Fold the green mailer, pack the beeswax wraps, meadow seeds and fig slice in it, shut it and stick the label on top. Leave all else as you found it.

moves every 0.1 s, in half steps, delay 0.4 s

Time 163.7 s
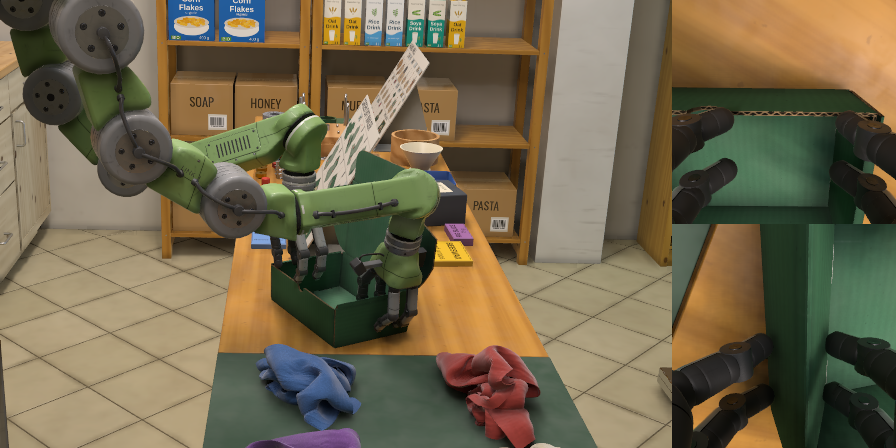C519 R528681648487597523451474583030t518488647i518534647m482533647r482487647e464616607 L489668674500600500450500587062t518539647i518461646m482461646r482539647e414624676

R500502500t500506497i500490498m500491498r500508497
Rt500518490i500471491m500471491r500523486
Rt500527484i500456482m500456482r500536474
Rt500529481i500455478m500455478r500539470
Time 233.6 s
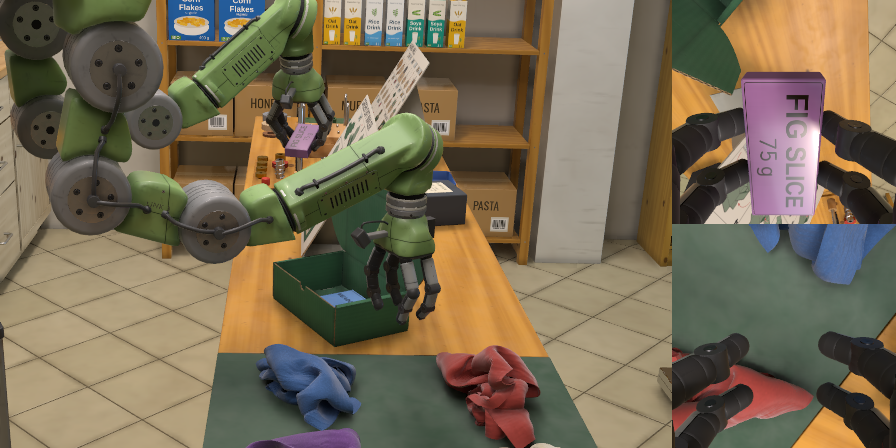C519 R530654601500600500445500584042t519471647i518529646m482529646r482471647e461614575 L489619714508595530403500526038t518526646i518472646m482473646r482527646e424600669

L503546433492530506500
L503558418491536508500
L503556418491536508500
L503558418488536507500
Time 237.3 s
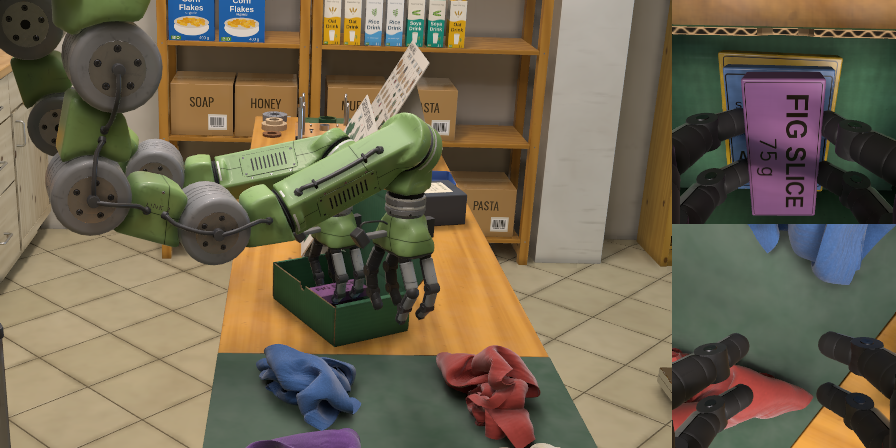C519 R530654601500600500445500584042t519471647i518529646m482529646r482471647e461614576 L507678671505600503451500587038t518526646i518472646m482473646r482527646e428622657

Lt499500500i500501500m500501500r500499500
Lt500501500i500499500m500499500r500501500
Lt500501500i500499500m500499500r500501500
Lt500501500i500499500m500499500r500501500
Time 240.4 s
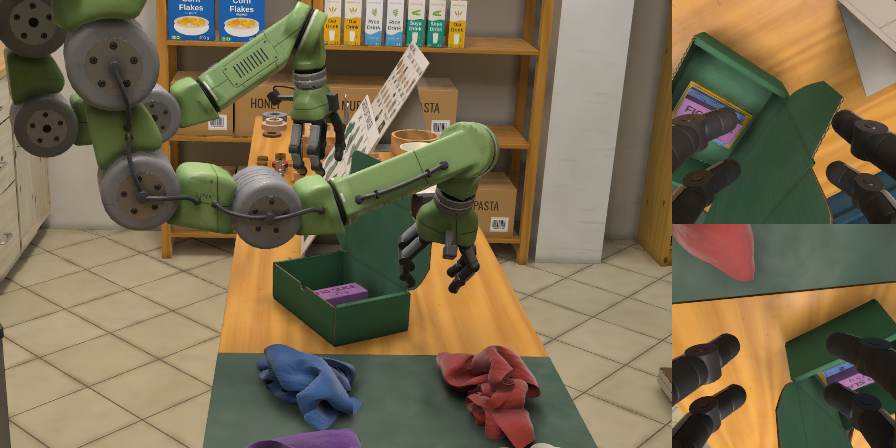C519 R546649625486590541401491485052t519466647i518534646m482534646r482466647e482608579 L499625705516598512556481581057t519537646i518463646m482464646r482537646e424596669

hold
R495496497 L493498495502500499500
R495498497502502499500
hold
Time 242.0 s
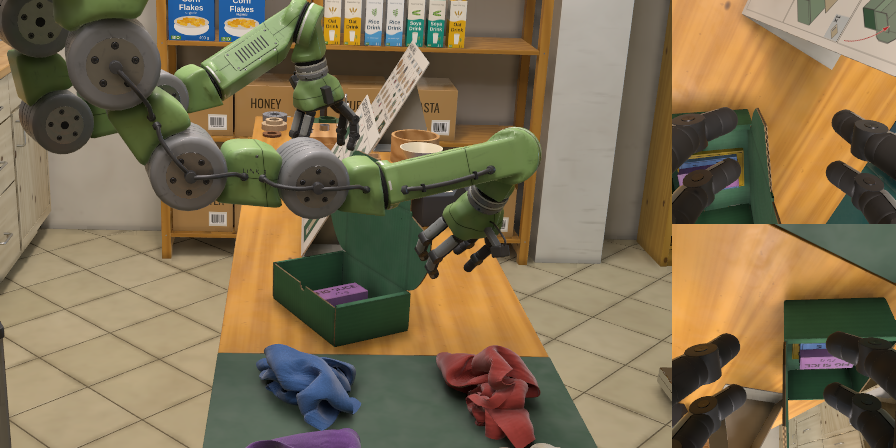C519 R551647634473584547413500451052t519466647i518534646m482534646r482466647e494599583 L502625719523597513584474548058t519537646i518463646m482464646r482537646e425593675

L541498423t500497500i500503500m500503500r500497500
L539498424t500497501i500501501m500501501r500499501
L540498426t500493499i500510498m500510498r500491498
L538498430t500500501i500499501m500498501r500501501
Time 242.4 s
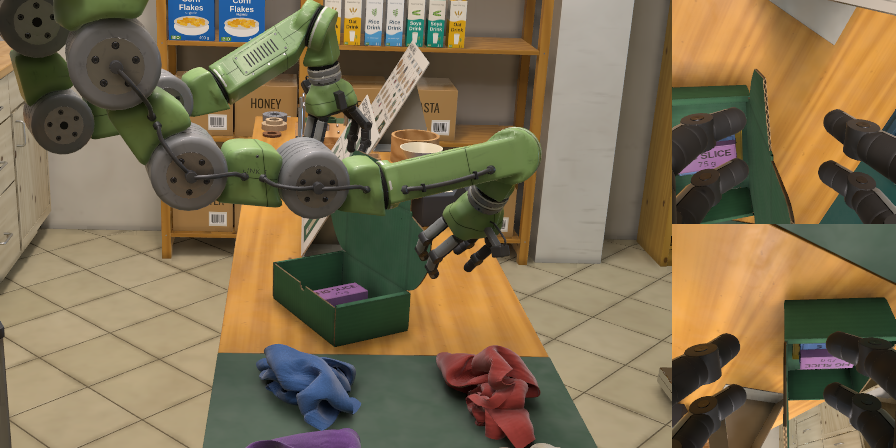C519 R551648634473584547413500451052t519466647i518534646m482534646r482466647e494599583 L509625707522597513584474548046t519531646i518469646m482470646r482531646e428593671

L523498455
Lm500493502
hold
L494498502
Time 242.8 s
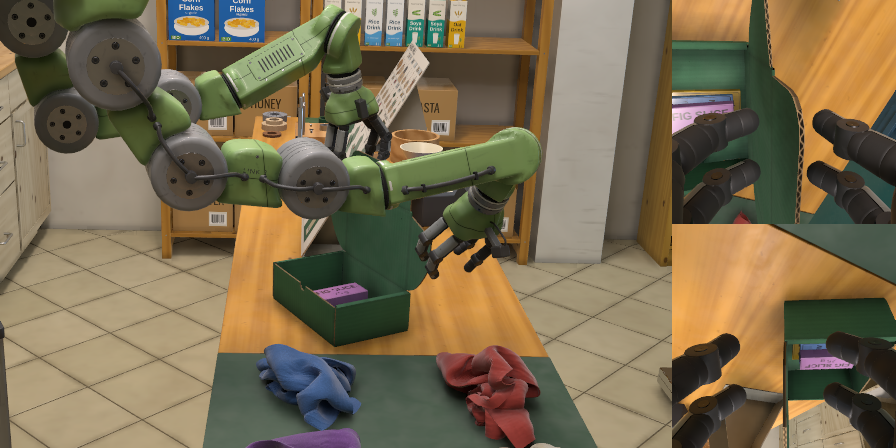C519 R551648633473584547413500451052t519466647i518534646m482534646r482466647e493599583 L518625691522597513584474548027t519522645i518480645m482480645r482521645e433592665

hold
hold
Lt500495500i500505500m500505500r500495500
hold
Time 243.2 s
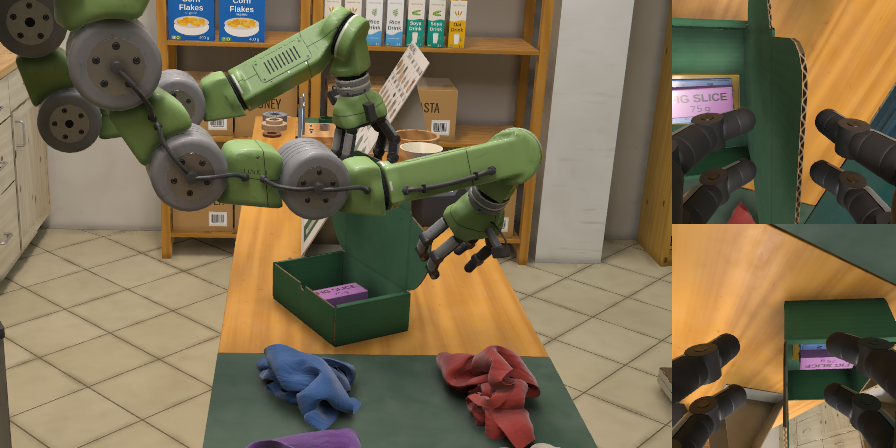C519 R551648633473584547413500451052t519466647i518534646m482534646r482466647e493599582 L520625687522597513584474548036t519526647i518474647m482474647r482526647e435592663

Lt500494500i500505500m500505500r500495500
Lt500495500i500505500m500505500r500495500
Lt500495500i500505500m500505500r500495500
Lt500495500i500505500m500505500r500495500
Lt500495500i500505500m500505500r500495500
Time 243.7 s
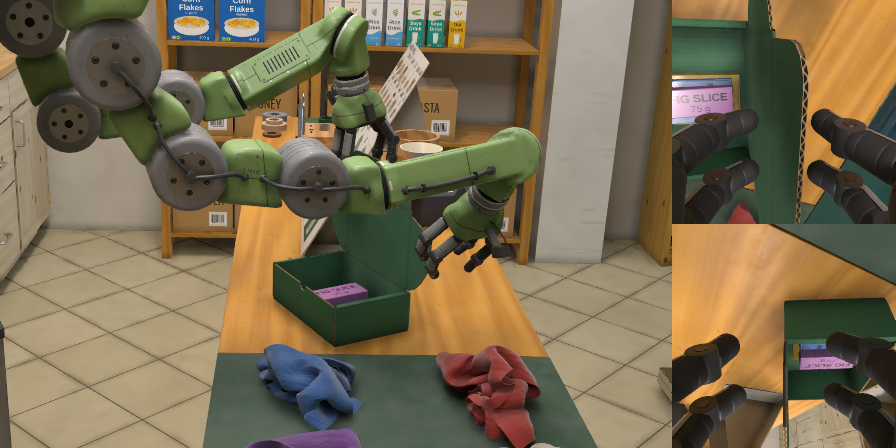C519 R551648633473584547413500451052t519466647i518534646m482534646r482466647e494599582 L520625688523597513584474548030t519523647i518477647m482477647r482523647e435592663

Lt500495500i500505500m500505500r500495500
Lt500495500i500505500m500505500r500495500
Lt500495500i500505500m500505500r500495500
Lt500495500i500505500m500505500r500495500
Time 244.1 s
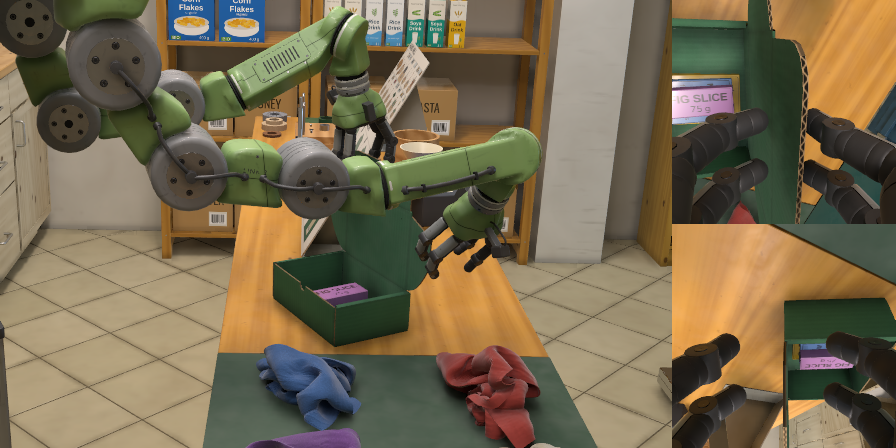C519 R551648633473584547413500451052t519466647i518534646m482534646r482466647e493599582 L520625688523597513584474548018t519516647i518483647m482483647r482517647e435592663

Lt500495500i500505500m500505500r500495500
Lt500497500i500506500m500505500r500495500
Lt500494497i500509496m500508496r500492496
Lt499482490i500525486m500525486r500476486
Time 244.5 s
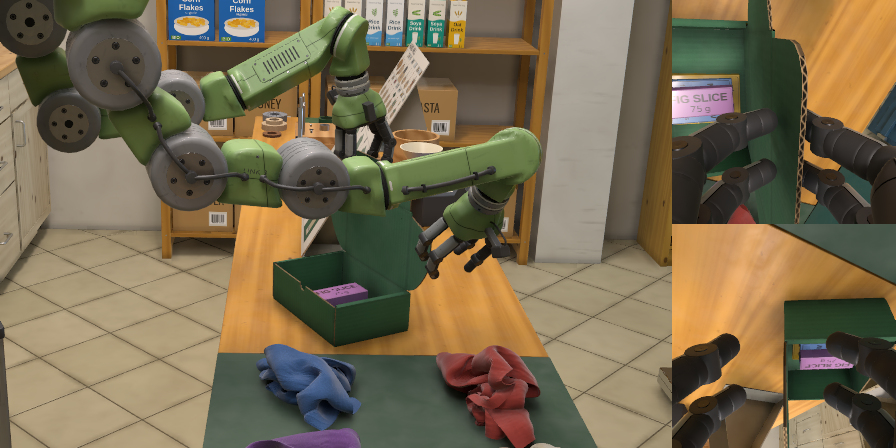C519 R551648633473584547413500451052t519466647i518534646m482534646r482466647e494599582 L520625688523597513584474548006t519510647i518489647m482488647r482511647e435592663

Lt499472481i500538472m500537473r500463473
Lt500470479i500541468m500540469r500460469
Li500540469m500539470r500461470
hold
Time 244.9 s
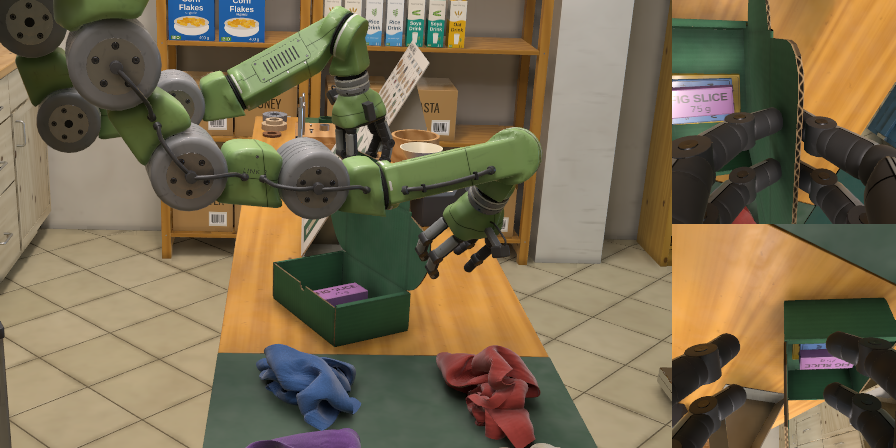C519 R551648633473584547413500451052t519466647i518534646m482534646r482466647e494599582 L520625688523597513584474548000t519507647i518492647m482492647r482508647e435592663

hold
hold
L492500496504500492500
L487502493510500484500
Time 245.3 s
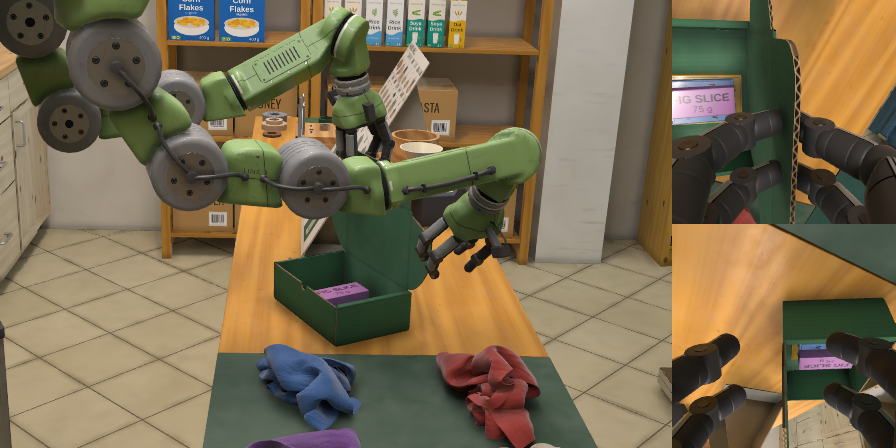C519 R551648633473584547413500451052t519466647i518534646m482534646r482466647e494599582 L520625688522597513584474548000t519506646i518493646m482494645r482506646e435592663

L480504491512500480500
L478504489512500477500
L478508489512500477500
L481510492512500477500
L484514493515500475500
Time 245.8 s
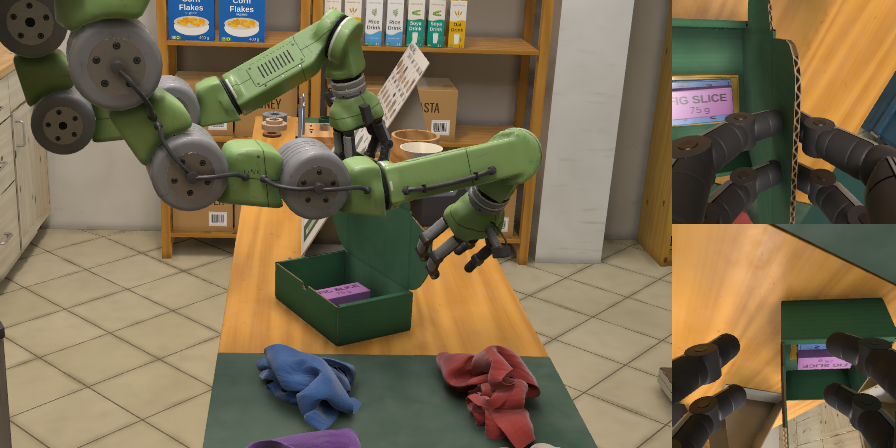C519 R552648634473584547413500451052t519466647i518534646m482534646r482466647e493599582 L519625687527595516583468547000t519506646i518493646m482494645r482506646e432596662

L485516494519500469500
L485520494519500466500i500539470m500538472
L486522496519500466500
L488524494519500466500
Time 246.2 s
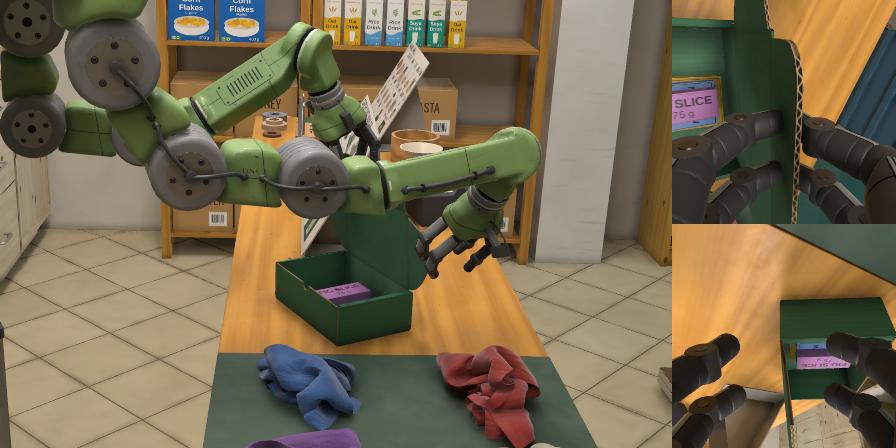C519 R551647633473584547413500451052t519466647i518534646m482534646r482466647e494599582 L516626685542587524576452543000t519506646i518494646m482494645r482506646e421606658

L489528496519500466500
L490528498519500466500
L490530498518500468500
L492532499519500469500
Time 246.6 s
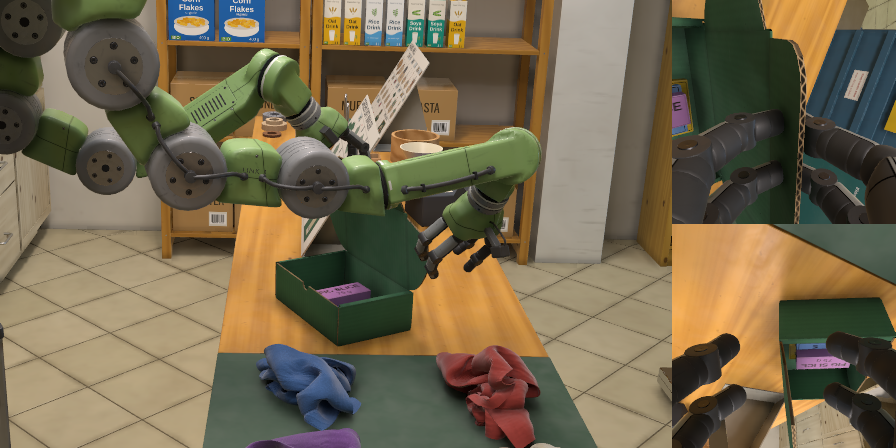C519 R551647633473584547413500451052t519466647i518534646m482534646r482466647e494599583 L514627684561572535562430535000t519506646i518494645m482494645r482507646e407617654

L492532499520500468500
L493534501519500466500i500538472m500537473
L494532502519500466500
L496532501518500468500
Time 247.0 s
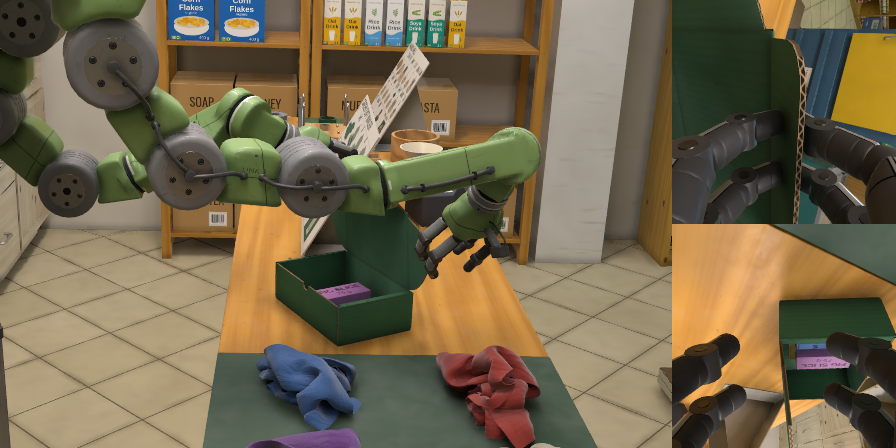C519 R551647633473584547413500451052t519466647i518534646m482534646r482466647e494599583 L512629683576549543543413525000t519506646i518494645m482494645r482507646e393626651

L496532501518500468500
L497532503519500466500
L498530504520500468500
L498532504520500468500
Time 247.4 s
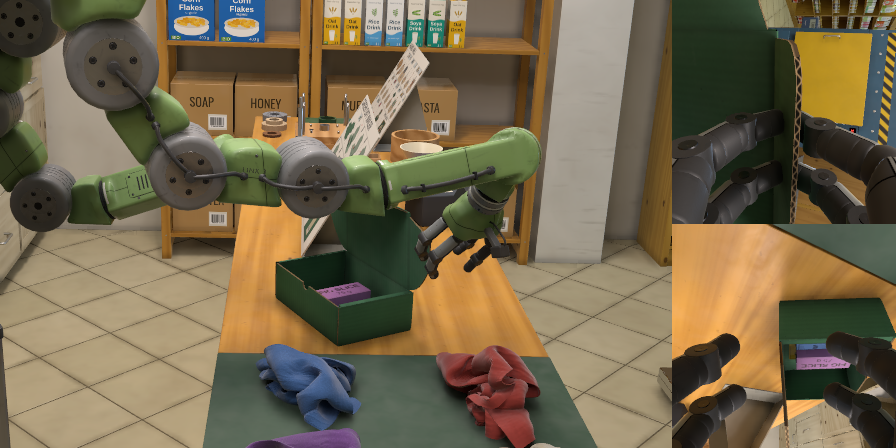C519 R551647633473584547413500451052t519466647i518534646m482534646r482466647e494599583 L511632682585520549517402510000t519506646i518494645m482494645r482506646e381634650

L499532506521498465500
L502530506519500464500
L505526503521502465500
L503520500512502477500i500539470m500538472
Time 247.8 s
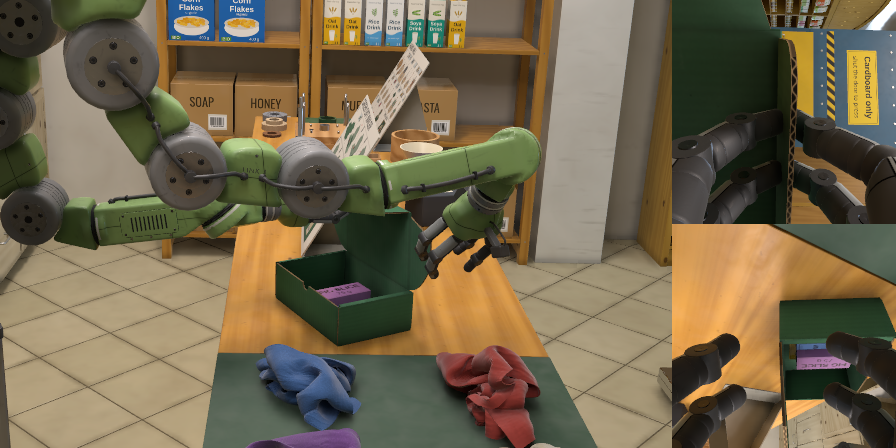C519 R551647633473584547413500451052t519466647i518534646m482534646r482466647e494599583 L511636682587492549493400496000t519506646i518494645m482494645r482506645e380640650

hold
hold
hold
Lt500477486i500531479m500531480r500469480
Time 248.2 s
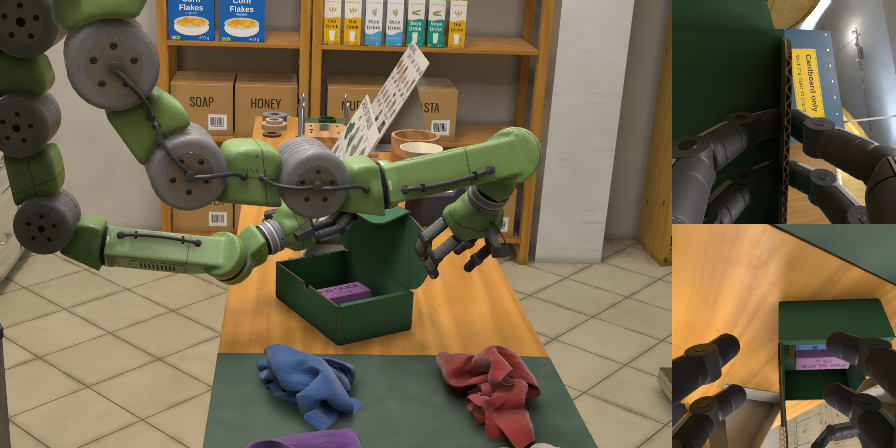C519 R551647633473584547413500451052t519466647i518534646m482534646r482466647e494599583 L512639683581464546469407482000t519506645i518494646m482494645r482506645e387642651

Lt500492496i500512495m500512495r500488495
Lt500501500i500499500m500499500r500500501
Lt500501500r500501500
Lt500501499i500498499m500498499r500501499
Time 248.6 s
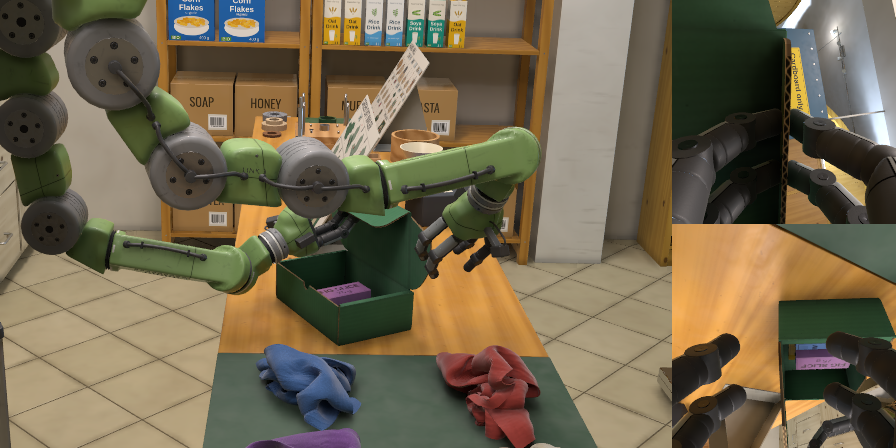C519 R551647634473584547413500451052t519466647i518534646m482534646r482466647e494599583 L511640683580462546467407481000t519506645i518494646m482494646r482506645e387642651

Lt500501499i500498500m500498500r500501499
Lt500504499i500494500m500494500r500503499
Lt500510500i500488501m500489501r500510500
Lt500517500i500484501m500484501r500517499
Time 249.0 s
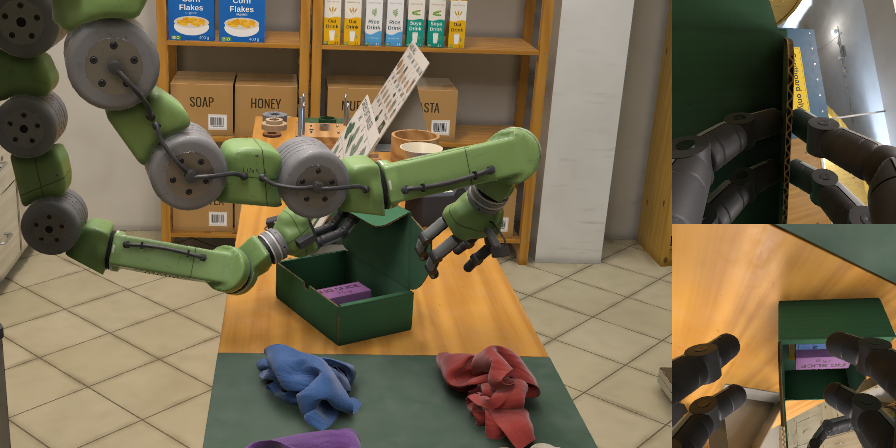C519 R551647634473584547413500451052t519466647i518534646m482534646r482466647e494599583 L511640683581462546467407482001t519509647i518492646m482492646r482509647e387642651

Lt499520499i500483501m500483501r500520499
Lt499516498m500488500r500517498
Lt499510499r500509499
Lr500499501
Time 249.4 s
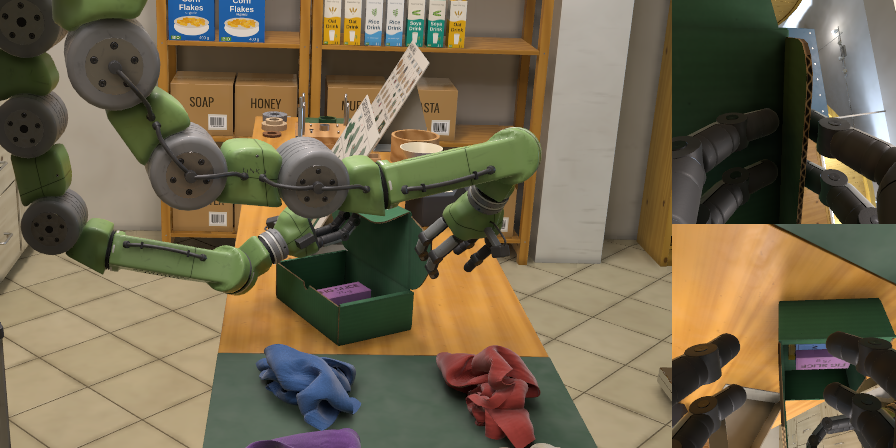C519 R551647633473584547413500451052t519466647i518534646m482534646r482466647e494599583 L512640683581463546467407482014t519517646i518487646m482487646r482516647e387642651

Lt500499500r500494501
L494500499t501497500
L480502491t501495500
L462506482500500503500t500498500i500507498m500506499r500495499
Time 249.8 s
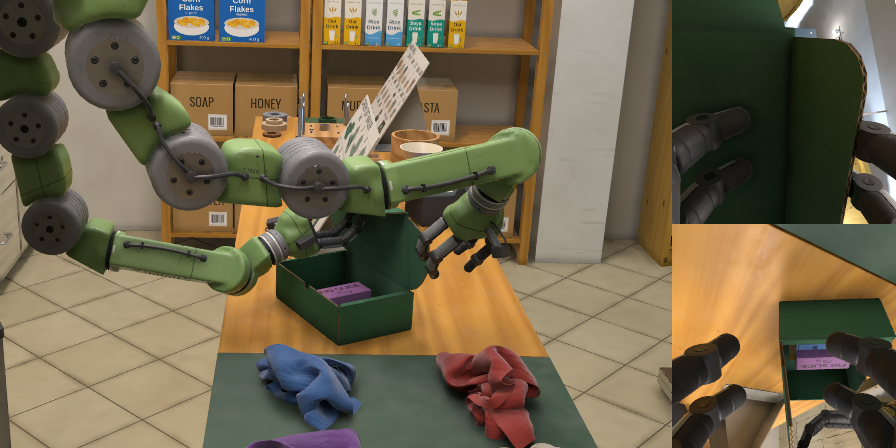C519 R551648633473584547413500451052t519466647i518534646m482534646r482466647e494599583 L512641683581463546468407482052t518539645i518471647m482471647r482537645e387642651

L447504476491500515500t500485498i500525492m500524493r500477494
L443498477483498527500t500474493i500539482m500538483r500461484
L452490485478498536500t500476493i500532485m500532485
L467486494476500540500t500508503i500477507m500478506r500517504
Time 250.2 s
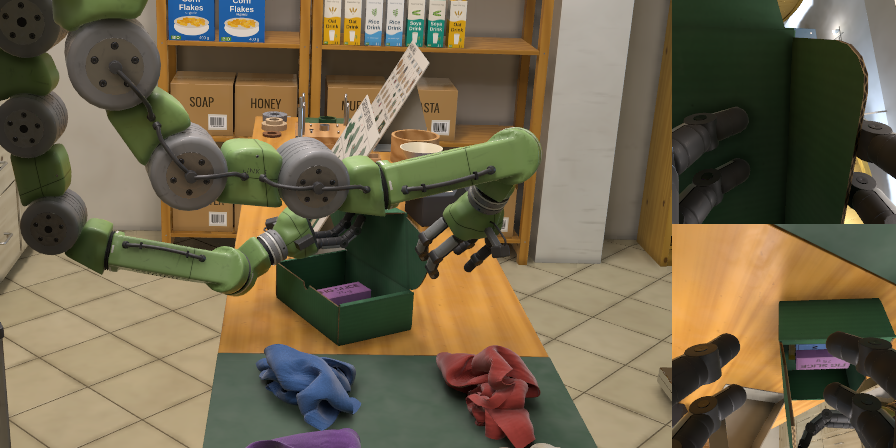C519 R551648633473584547413500451052t519466647i518534646m482534646r482466647e494599583 L509641682581463546468407482051t519537646i518470647m482470646r482532646e383642650

L476482499477502542500t500517507i500466511m500467511r500524507
L480484504474502544500t500516506i500464509m500465509r500527506
L479482509469502548500t500505501i500487502m500487502r500517502
L478480510466502553500i500500499m500500499r500501500
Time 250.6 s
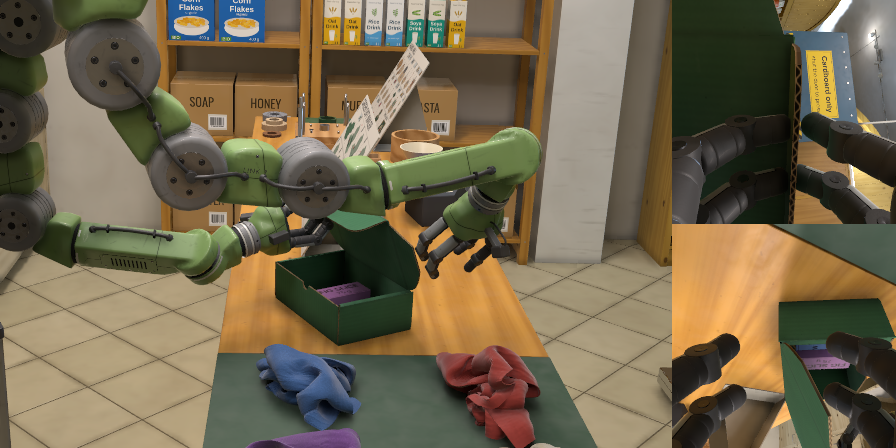C519 R551647633473584547413500451052t519466647i518534646m482534646r482466647e494599583 L500641678585482550484402491000t518514640i518499636m482498636r482512641e371640651

L475482526457506558500r500493499
L475488546447510559500t500499500i500503500m500503500
L477492567439516558500t500498500r500495499
L480496586435518553500
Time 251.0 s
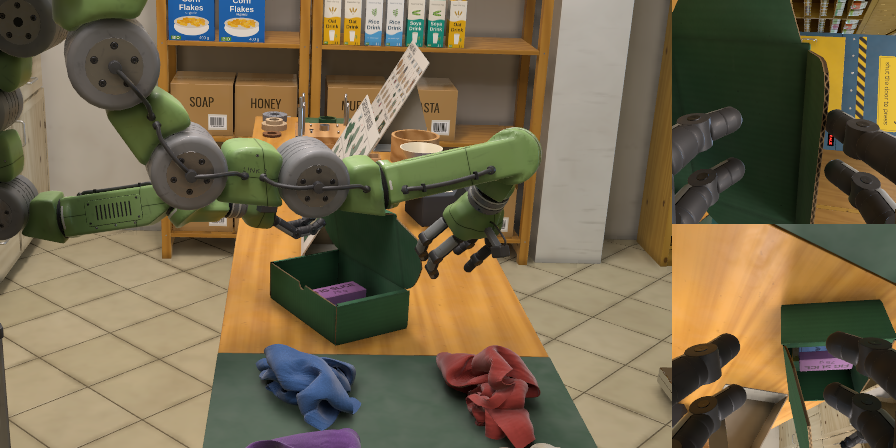C519 R551648634473584547413500451052t519466647i518534646m482534646r482466647e494599583 L495638680584525548520403514051t518532647i518465647m482465647r482540648e367634650

L484500598434518546500i500501500
L490506601437516543500r500498500
L500514598443516538500
L515522591453516528500
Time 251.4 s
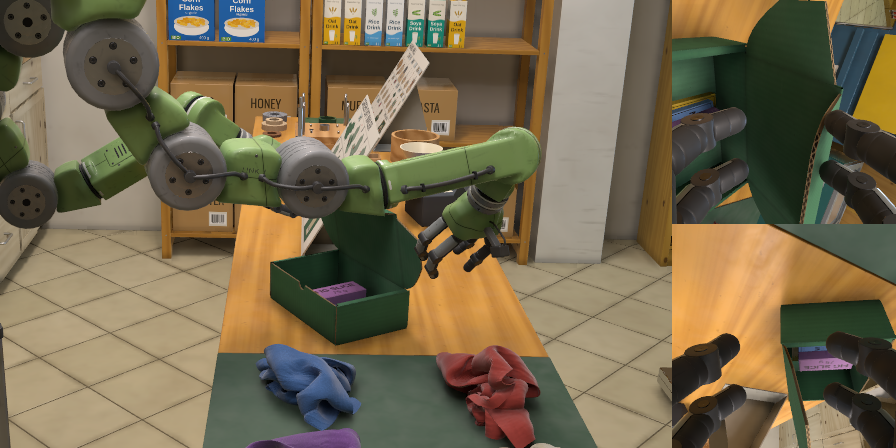C519 R551647633473584548413500451052t519466647i518534646m482534646r482466647e494599583 L490637690567570523558430543046t518531647i518469647m482469647r482532647e387627653

L524530584462516520500
L525530572470514514500
L525530559478512510500
L526530551481510508500e556450575
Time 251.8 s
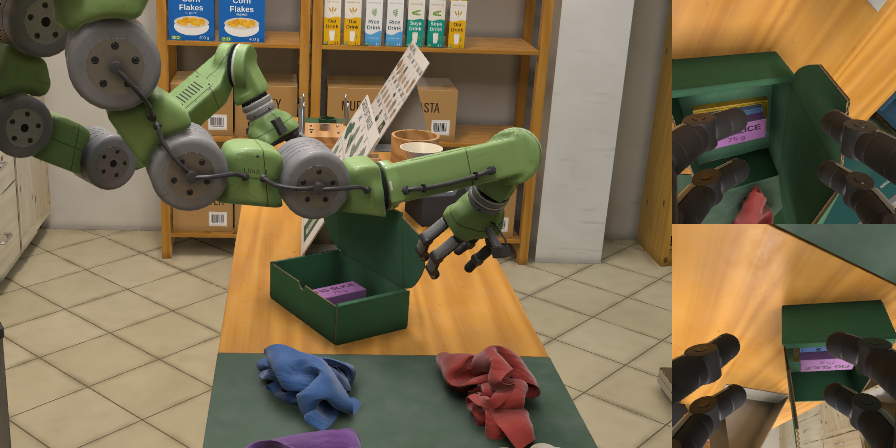C519 R552648634473584547413500451052t519466647i518534646m482534646r482466647e494599583 L490640709545588481578472555045t518530647i518469647m482469647r482530647e410613677

Re504494502 L517520530488506504500e539472551
L503510510e515494519
Le503502500
L496502495
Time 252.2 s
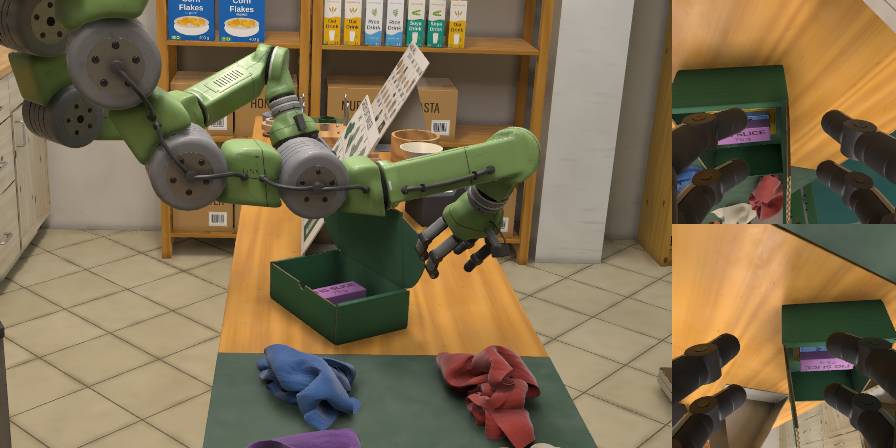C519 R551647634473584547413500451052t519466647i518534646m482534646r482466647e493600582 L495646724533585458586492550045t518530647i518469647m482469647r482530647e423600696

hold
R497500500t500503500i500498500m500498500r500503500 L499500496t500498500i500502500m500502500r500498500
R489500514502498496500t500508500i500492500m500492500r500508500 L501502479504496499500t500495500i500505500m500505500r500495500
R476500530502496490500t500512500i500488500m500488500r500512500 L501504460509494498500t500495500i500505500m500505500r500495500
